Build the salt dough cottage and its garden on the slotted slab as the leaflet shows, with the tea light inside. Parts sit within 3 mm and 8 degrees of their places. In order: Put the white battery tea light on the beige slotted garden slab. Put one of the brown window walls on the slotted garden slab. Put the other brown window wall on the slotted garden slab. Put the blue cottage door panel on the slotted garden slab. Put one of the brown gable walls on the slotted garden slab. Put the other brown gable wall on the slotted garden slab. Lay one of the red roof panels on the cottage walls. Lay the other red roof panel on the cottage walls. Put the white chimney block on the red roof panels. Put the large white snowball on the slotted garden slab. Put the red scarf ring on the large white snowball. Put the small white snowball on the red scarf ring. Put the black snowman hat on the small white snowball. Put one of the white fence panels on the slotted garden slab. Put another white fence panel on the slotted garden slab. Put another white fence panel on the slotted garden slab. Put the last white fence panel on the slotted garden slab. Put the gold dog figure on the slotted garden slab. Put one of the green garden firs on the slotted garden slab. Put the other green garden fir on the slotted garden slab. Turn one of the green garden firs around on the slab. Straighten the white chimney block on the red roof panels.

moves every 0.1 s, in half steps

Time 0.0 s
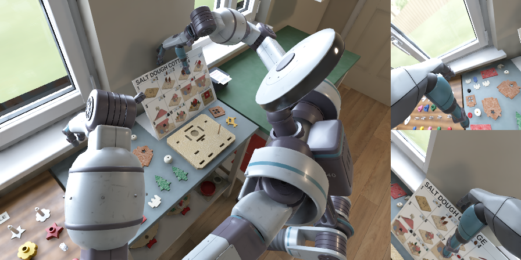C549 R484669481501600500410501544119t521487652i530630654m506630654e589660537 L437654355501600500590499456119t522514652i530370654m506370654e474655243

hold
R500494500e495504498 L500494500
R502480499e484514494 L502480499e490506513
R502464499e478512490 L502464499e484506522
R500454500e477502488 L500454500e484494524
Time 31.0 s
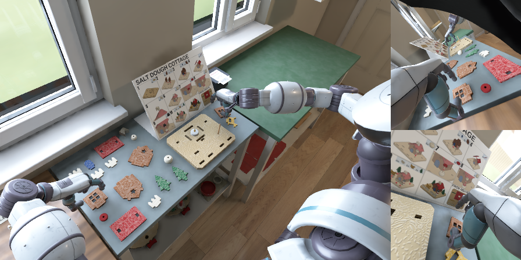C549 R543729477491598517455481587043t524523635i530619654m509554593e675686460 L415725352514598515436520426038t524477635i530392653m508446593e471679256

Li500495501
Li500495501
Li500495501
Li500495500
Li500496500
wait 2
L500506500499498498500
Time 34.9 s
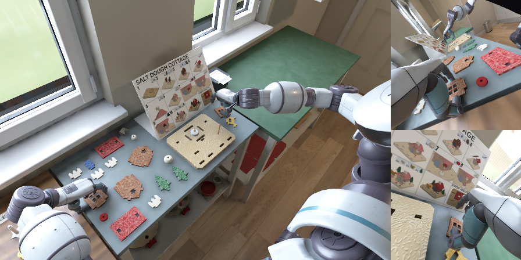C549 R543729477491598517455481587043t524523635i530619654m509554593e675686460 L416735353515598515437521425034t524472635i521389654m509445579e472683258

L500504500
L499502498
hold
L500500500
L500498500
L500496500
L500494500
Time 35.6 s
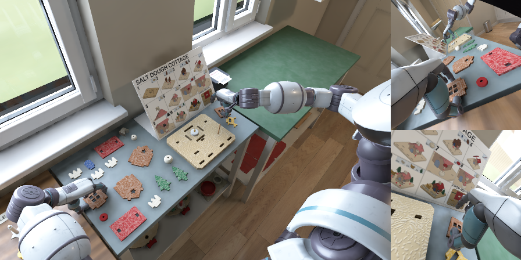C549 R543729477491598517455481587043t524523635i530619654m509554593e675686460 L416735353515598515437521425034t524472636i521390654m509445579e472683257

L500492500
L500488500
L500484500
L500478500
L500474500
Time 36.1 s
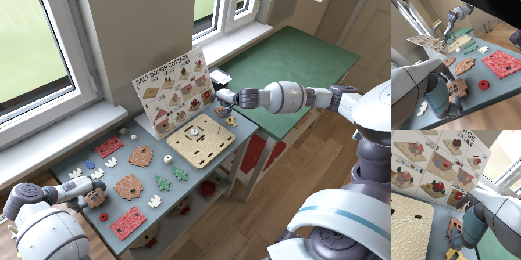C549 R543729477491598517455481587043t524523635i530619654m509554593e675686460 L416731353514598515437521425034t524472636i521391654m509445579e472682257

L500482500e496486493
Le496490495
L499500498
hold
hold
hold
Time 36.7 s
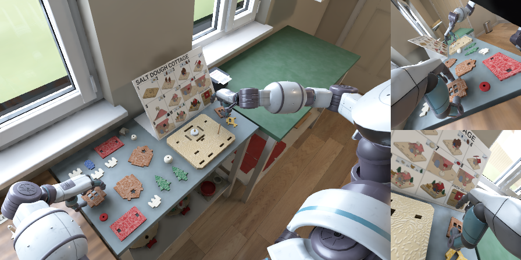C549 R543729477491598517455481587043t524523635i530619654m509554593e675686460 L415729353515598515437521425034t524472636i521391654m509445579e471680256

R502478499
R500456500
R500444500
R500450500e493478511
R500468500
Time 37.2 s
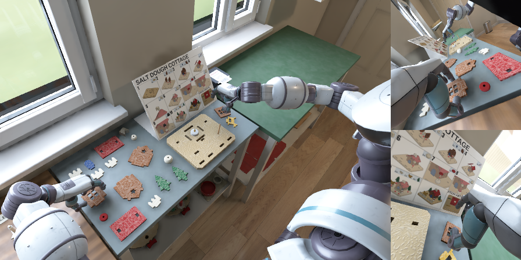C549 R543721477491598517455481587043t524523635i530619654m509554593e675683461 L415729353515598515437521425034t524472636i521391654m509445579e471680256

R500488500
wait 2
R500500500t501499500
Rt503497504i500501500m500500505
Rt502489513i500505501m499504525
Rt498477518m497531551
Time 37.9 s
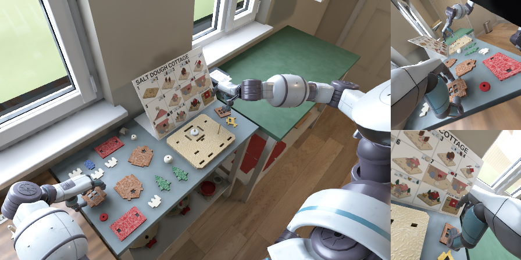C549 R543718477491598517455481587048t526520640i530622655m509554601e675682462 L415729353515598515437521425034t524472636i521391654m509445579e471680256

Rt493470513i500508499m497559553
Rt496476505m498569535
Rt499486499m500548511
Rt501494499m500524501
hold
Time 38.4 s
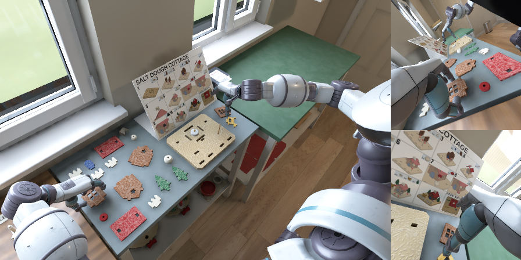C549 R543718477491598517455481587119t522488652i530628654m505627655e675682462 L415729353515598515437521425034t524472636i521391654m509445579e471680256

hold
hold
hold
hold
R490496488500498500500t499508502i500498501m500498500 L508498506502500506500
R480490473498494501500t499511502i500494501m500494500 L522494513506500513500
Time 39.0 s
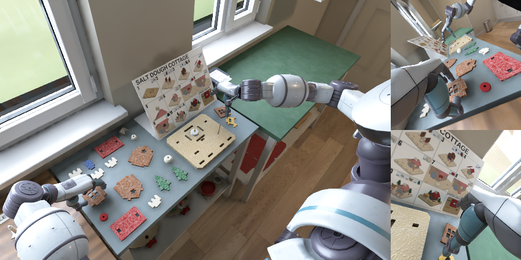C549 R541717475491598517454481587118t521490653i530627654m505629655e674682462 L416729354512598516437520425034t524473636i521391654m509445579e472680255

R462480451495490504500t500513502i500491501m500491500 L538490520511500522500
R449472433493486504500t500512500i500490500m500490500e454508505 L550486526516502528500
R440470420493482504500t500510500i500491500m500489500e443508504 L558484532518502534500
R439470421493480504500t500508499i500491499m500489500e439506502 L561484535518502534500
R439470421491480502500t500508500i500490500m500489500e438510500 L562484534518502534500
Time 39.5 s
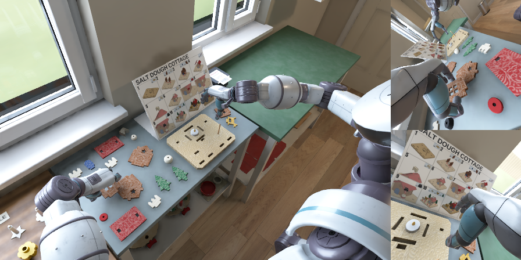C549 R528711457486599509442484580084t521507653i530611655m505613655e662684462 L429726362486595528432511428034t524473636i521391654m509445579e477681239

R437468422490480503500t500510500i500490500m500489500e433510499 L562486534520502533500
R436470421491480505500t500511500i500490500m500489500e434510496 L562486534521502534500
R436470421491482505500t500510500i500490500m500489500e432508494 L560486534521502534500
R437470419493482504500t500509500i500489500m500489500e428506492 L560486533520502536500
R439470421493482504500t500509500i500489500m500489500e430506491 L560488533518502534500
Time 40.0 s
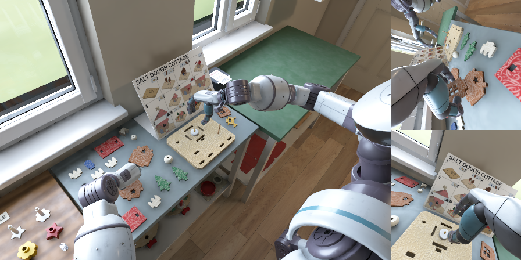C549 R511703436482598499430488570054t521521653i530595655m505596655e644687461 L443722371458580543429501430034t524473636i521391654m509445579e482679227

R437470422491480505500t500509500i500489500m500489500e429504490 L561488535518502534500
R439472421490480503500t500509500i500489500m500489500e429504487 L561488535518502534500
R439470421491480505500t500510500m500489500e426502484 L561490535520504536500
R437468422491482505500t500509500i500494500m500494500e426500481 L560490533521504534500
R437474422491482505500t500504500i500495500m500495500e428500480 L560490534520502533500
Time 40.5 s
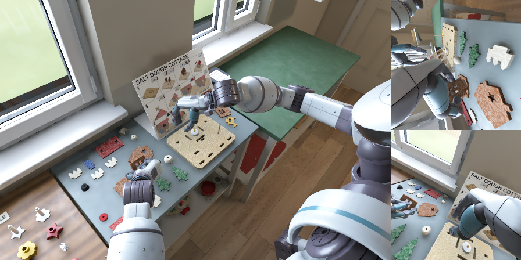C549 R497696417480597489420490559027t521534654i530582655m506581655e625687458 L456719380440559554429491430034t524473636i521391654m509445579e486683222

R440476425493482504500i500498500m500499500 L560490533518502534500
R453498441494486502500t500506498i500493498m500496499 L559492536518502534500
R465518459495492504500t500502500i500499500m500499500 L558492535520502536500
R480530480 L557490536520502536500
R492526491 L557492533517500536500
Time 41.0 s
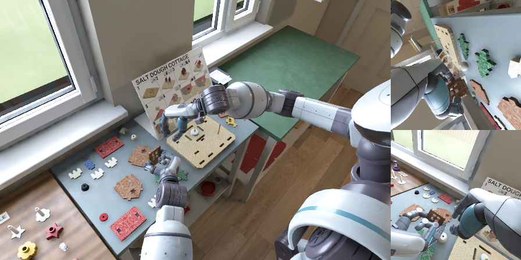C549 R485697403479596483415491551020t521537653i530578655m506579655e613690452 L472714390426525563433481429034t524473636i521391654m509445579e496701225

R497514497i500501500 L555490535517500536500
L553494531517500533500e576590528
L540494526515500527500e565570524
L527498517510500518500e545546517
L512498508e522522508
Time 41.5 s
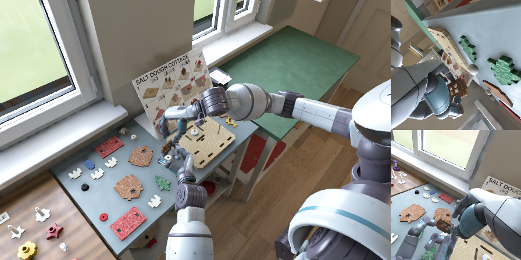C549 R485698403479596483415491551021t521537654i530579655m506579655e614691452 L482711397423500564438475426034t524473636i521391654m509445579e512721232

hold
L500500500
hold
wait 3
R500506497499502498500
R498514494499504496500
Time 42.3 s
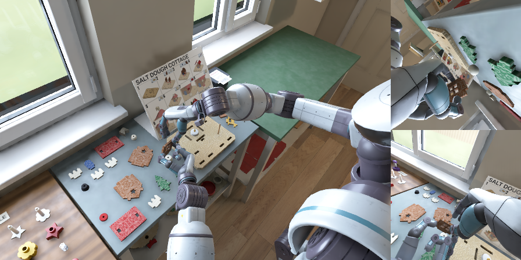C549 R485698403479596482415491552021t521537654i530579655m506579655e613691451 L482711397423500564438475426034t524473636i521391654m509445579e513722232

R496522493
R494526492499502498500e499506496
R495524494
R497518497
R499510498
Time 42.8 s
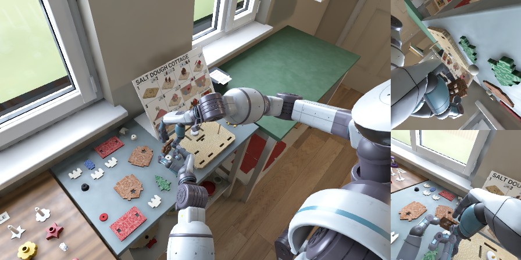C549 R484703401481596482416493554021t521537654i530579655m506579655e613693450 L482711397423500564438475426034t524473636i521391654m509445579e513722232

hold
hold
hold
Rt501510500i500492500m500491500
Rt505529492i500482494m501483492
Rt505529491i500482494m501483492
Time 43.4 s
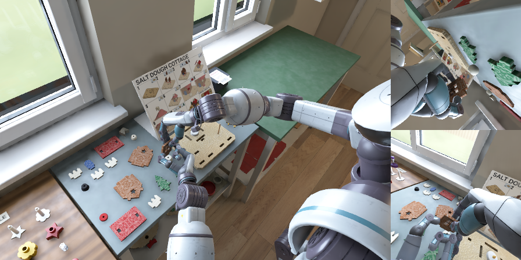C549 R484704401480596482416493553005t523546653i530571654m506571654e613693450 L482711397423500564438475426034t524473636i521391654m509445579e513722232

Rt506533485i500483493m501483491
Rt505534483i500482492m501484490
Rm501484490
L500500500500500503500
hold
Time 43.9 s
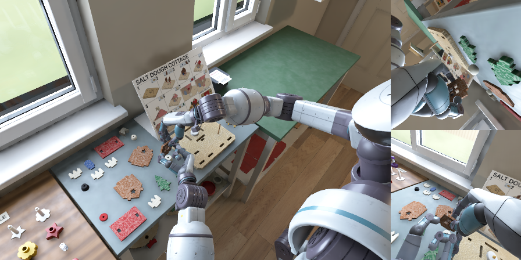C549 R484704401480596482416493553001t524548652i532570653m505568651e613693450 L482711397424500564438474426034t525473636i521391654m509445579e513721232

hold
Lt500499500i499496500
hold
Li499495500
Lt500501500i501495500
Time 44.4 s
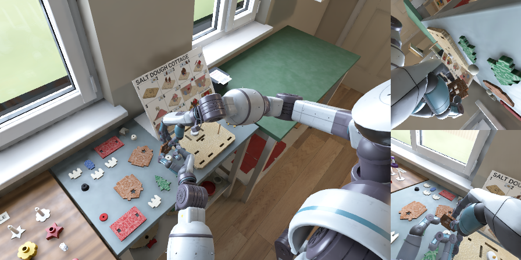C549 R484704401480596482416493553001t525548652i532570653m504567650e613693450 L482711397424499564438474426036t525472636i520387654m509445579e513721232

Lt500501500i503496500
Li503496500
Li503496500
Li503497500
Li503497500
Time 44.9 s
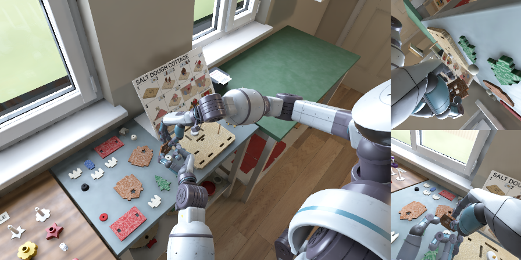C549 R484704401480596482416493553001t526548652i532570653m504567650e613693450 L482711397423499564438474426040t525473636i525381654m509445579e513721232

Li503498500
Li503498500
Li503498500
Rt498513496i497501500m501506504 Li503498500
Rt498517494i497492497m502501502 L497500500
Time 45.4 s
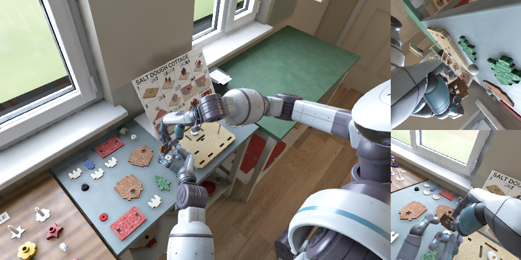C549 R484704401480596482416493553002t525549652i531573654m505570652e613693450 L482711397423499564438474426041t525473636i529378655m509445579e513721232

Rt500529488i497483493m502496499 L499500496
Rt502531485i499477490m501488494 L513500484
Rt503531486 L531500471
Rt503530486 L541500465
Ri498478491 L540498467
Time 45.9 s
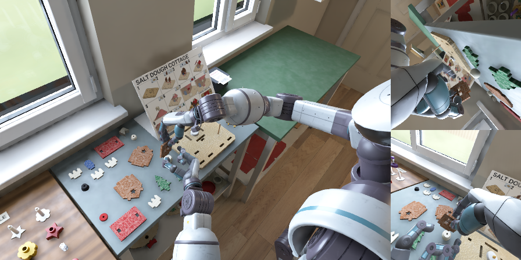C549 R484704401480596482416493553001t524550652i531572654m505571653e613693450 L488711391424500564438474426041t525473636i530378655m509445579e517721227

R504498505501494502500 L524500479
R506496510501488502500
R510492521503478500500
R516486528504468502500
R519480531504464505500
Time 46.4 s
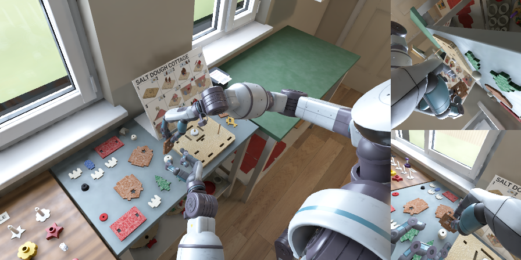C549 R487702405483597482408491537001t524550652i528573654m505570652e618690454 L490711389423500564438474426041t525473636i530378655m509445579e519722224

R520478533502462506500 L502500499
R517478533504462505500
R517478533504462505500
R517478533503462503500e532466525
R517480533503464503500e529466522
